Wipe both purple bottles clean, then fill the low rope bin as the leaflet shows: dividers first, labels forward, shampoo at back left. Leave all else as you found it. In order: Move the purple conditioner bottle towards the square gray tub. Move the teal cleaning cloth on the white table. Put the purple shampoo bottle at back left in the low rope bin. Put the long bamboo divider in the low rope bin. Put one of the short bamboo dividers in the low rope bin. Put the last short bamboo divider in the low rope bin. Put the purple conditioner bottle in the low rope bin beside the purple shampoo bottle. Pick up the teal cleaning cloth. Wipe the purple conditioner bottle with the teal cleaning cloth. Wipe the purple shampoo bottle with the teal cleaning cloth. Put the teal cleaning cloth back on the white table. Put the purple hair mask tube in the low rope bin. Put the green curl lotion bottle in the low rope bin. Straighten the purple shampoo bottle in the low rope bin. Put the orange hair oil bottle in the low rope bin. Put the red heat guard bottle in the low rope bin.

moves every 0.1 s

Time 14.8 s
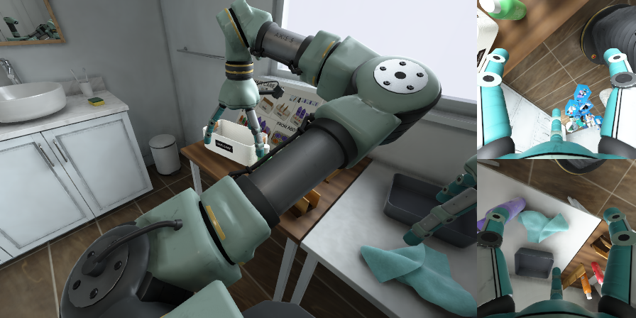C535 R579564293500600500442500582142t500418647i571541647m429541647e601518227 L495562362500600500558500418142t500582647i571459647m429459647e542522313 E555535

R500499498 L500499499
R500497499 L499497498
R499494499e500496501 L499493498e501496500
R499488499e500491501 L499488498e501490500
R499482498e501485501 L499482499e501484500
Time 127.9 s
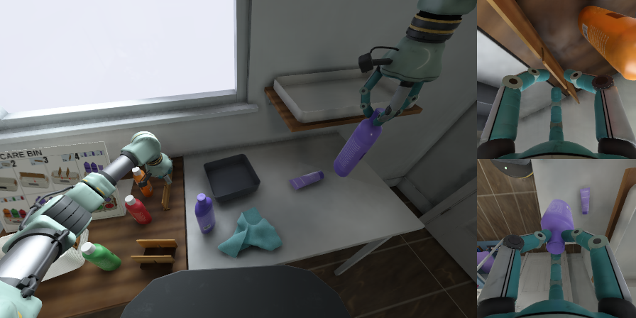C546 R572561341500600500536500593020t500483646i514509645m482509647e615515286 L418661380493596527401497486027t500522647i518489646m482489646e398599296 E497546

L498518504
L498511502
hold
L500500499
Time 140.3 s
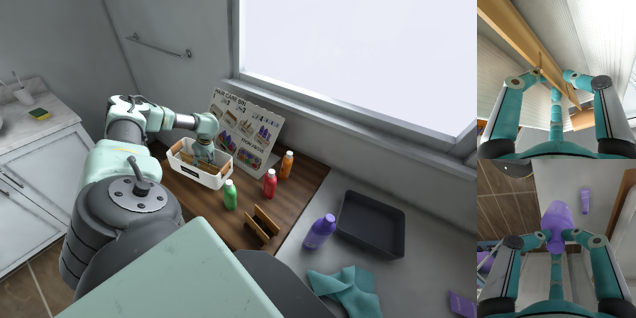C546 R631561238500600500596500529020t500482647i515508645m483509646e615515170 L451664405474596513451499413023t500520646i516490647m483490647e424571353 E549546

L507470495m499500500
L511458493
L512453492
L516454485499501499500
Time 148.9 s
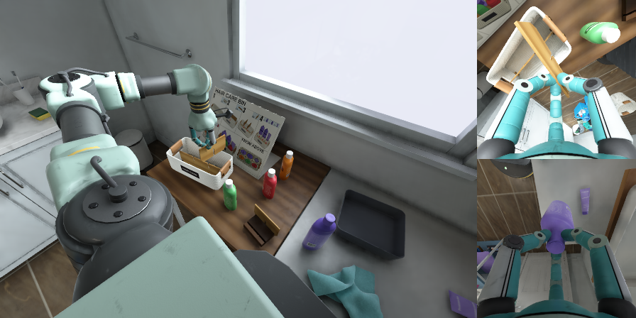C546 R631560238500600500596500529020t500482647i515508645m483509646e615515170 L464621385501600499574499433000t500509646i505496645m495496646e407553344 E549546

L472532534501476500500
L480523522501484501500
L490510510
hold
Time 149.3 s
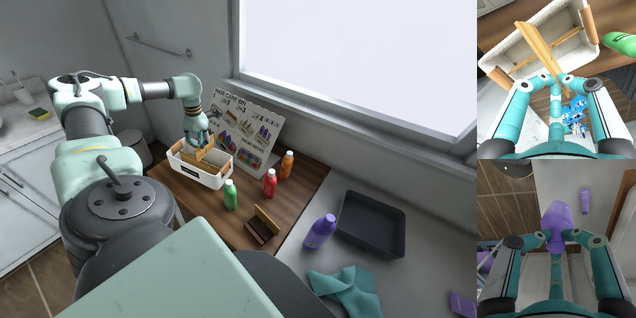C546 R631560238500600500596500529020t500482647i515508645m483509646e615515170 L456630395500600499587499451000t500509646i505496645m495496646e408554345 E549546

L500498498
hold
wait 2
L500499498
L501498498
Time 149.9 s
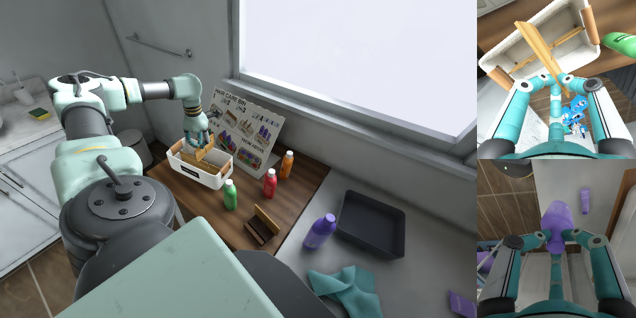C546 R631560238500600500596500529020t500482647i515508645m483509646e615515170 L456630395500600500587500451000t500509646i505496645m495496646e408555345 E549546

hold
L500498498
hold
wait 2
L500510497500500499500
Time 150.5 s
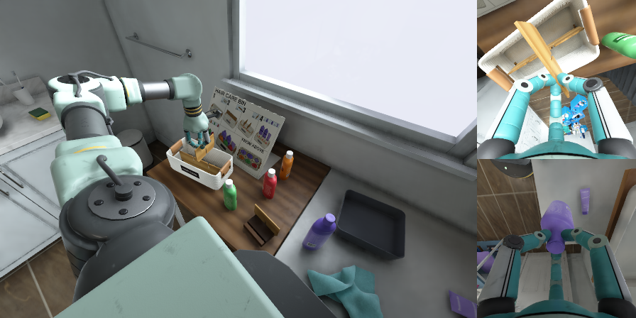C546 R631560238500600500596500529020t500482647i515508645m483509646e615515170 L457630394500600500587500451000t500509646i505496645m495496646e408554345 E549546

L501521496
L501531496
L501533498500500499500
L500530499
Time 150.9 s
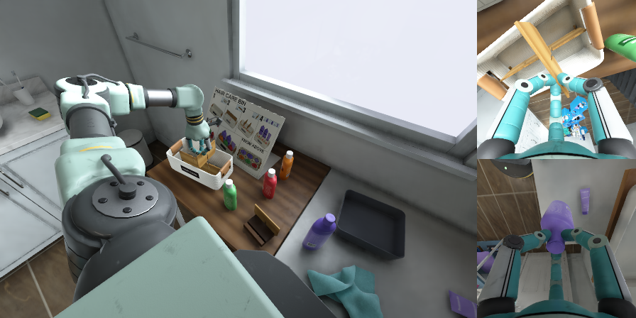C546 R631560238500600500596500529020t500482647i515508645m483509646e615515170 L457640394501600499587499451000t500509646i505496645m495496646e410556347 E549546

L500525499
L500521498
L499520498
L499520498
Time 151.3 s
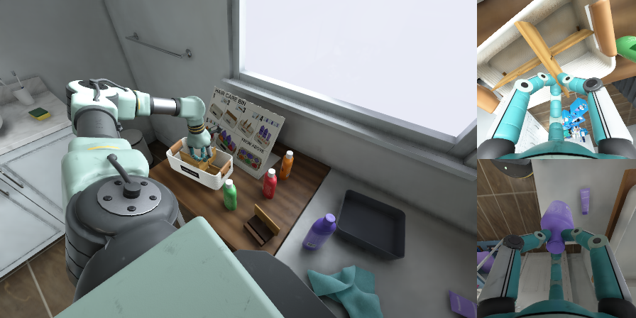C546 R631560238500600500596500529020t500482647i515508645m483509646e615515170 L457649394502600499587498451000t500509646i505496645m495496646e412559348 E549546

L500520499
L500519499
L500518499
L500517499
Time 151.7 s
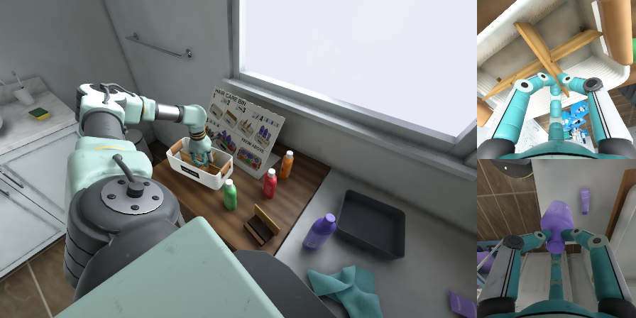C546 R631560238500600500596500529020t500482647i515508645m483509646e615515170 L457657394502600499587498451000t500509646i505495645m495496646e415562349 E549546

L500515499
L500509499
hold
Rt499523487i469486478m535481472
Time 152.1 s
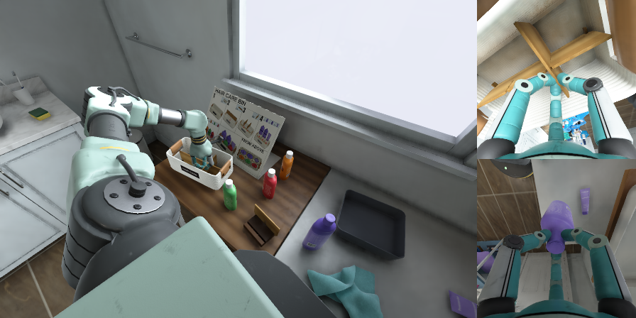C546 R631560238500600500596500529020t500482647i515508645m483509646e615515170 L457661394502600499587498451000t500509646i505495645m495496646e416564350 E549546

hold
hold
Lt500487493i484510489m515510489
Lt500501500i499500500m501500500
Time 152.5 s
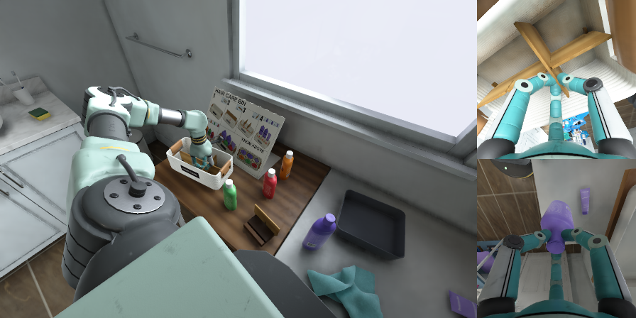C546 R631560238500600500596500529020t500482646i515508645m483509646e615515170 L457661394502600499587498451000t500510646i505495645m495496646e416564350 E549546

L499499498t500501500i501499500m499499500
Lt500502500i502499500m498499500
Lt500503499i503499499m498499499
Lt500505500i505498500m494497500
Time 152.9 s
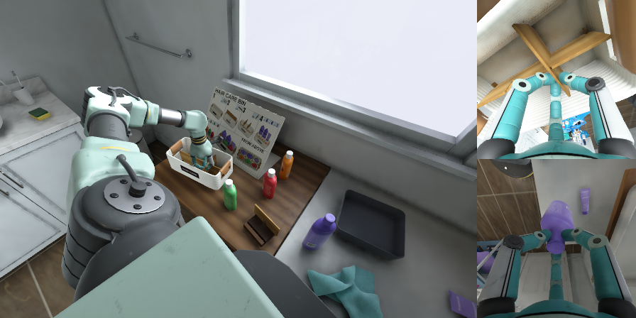C546 R631561238500600500596500529020t500482646i515508645m483509646e615515170 L457661394502600499587498451006t500513646i508494646m493494646e416564350 E549546

Li506498501m492497500
Lt500502501i506498502m491497501
Li508498502m490497501
L499499499i510498503m490497502
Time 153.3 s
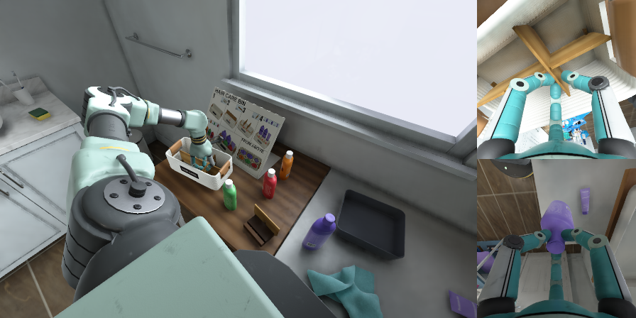C546 R631561238500600500596500529020t500482646i515508645m483509646e615515170 L457661394501600499587498451011t500517647i508493644m490492645e416564350 E549546

L499490499i511498503m490497502
L499474499i513498504m490498503
L499459499i512498504
L500451500501501500500i503500501
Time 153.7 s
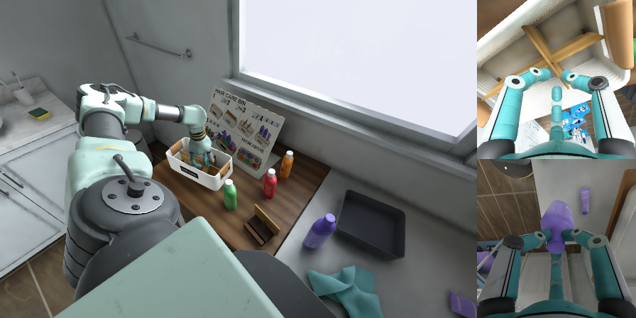C546 R631560238500600500596500529020t500482646i515508645m483509646e615515170 L457654394501600499587498451024t500517647i519491648m480490647e413561349 E549546

L511458499500509500500i496501499m503501500
L531472500500522500500m506501499
L550486499500535500500i496501499e528506517
L561494498501543500500m503501499
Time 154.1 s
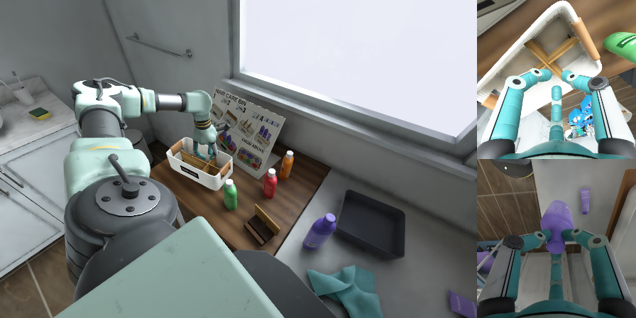C546 R631560238500600500596500529020t500482646i515508645m483509646e615515171 L466643394502600499574498433019t500517647i516492647m484491647e416560351 E549546

L562497493501546500500
L559498485501547500500i499500500
L554498474501548500500
L549498464501548500500
